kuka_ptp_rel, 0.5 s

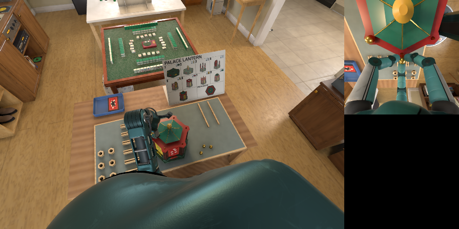R joints 21 8 121 -19 -93 -156, 412 -163 218, -1 0 -100, -62 78 1, 13, tips 0 -13 152, 14 8 152, -13 7 152. Torso joints 812. Base. Head -37 57. Camera 86 -42 893, 43 -33 -84, -60 -80 0

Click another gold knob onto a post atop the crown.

PTP_REL {A1 -0.03, A2 -1.65, A3 -2.68, A4 -0.05, A5 4.25, A6 1.49}
GRIP(0.1)
